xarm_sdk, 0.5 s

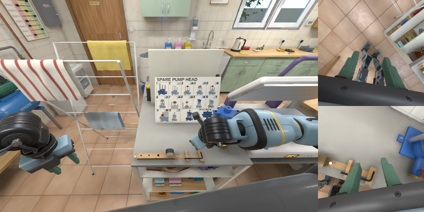R 371 -239 103, 41 -9 -91, 40 -88 26, 40. L 319 297 141, 1 -1 -100, 48 -88 1, 48. Base. Head -8 40. Camera 104 -13 567, 76 -11 -64, -15 -99 0
right.set_servo_cartesian([370.6, -239.3, 102.5, 163.7, -18.9, 30.0])
right.set_gripper_position(313)
left.set_servo_cartesian([318.7, 297.1, 141.0, 179.5, -0.1, 28.6])
left.set_gripper_position(372)
base.move(0.0, 0.0, 0.0)
head.move(-8.5, 40.0)

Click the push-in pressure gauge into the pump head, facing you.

right.set_servo_cartesian([361.7, -138.0, 106.2, 176.4, -1.8, 75.0])
left.set_servo_cartesian([318.8, 297.3, 141.1, 179.4, -0.1, 28.6])
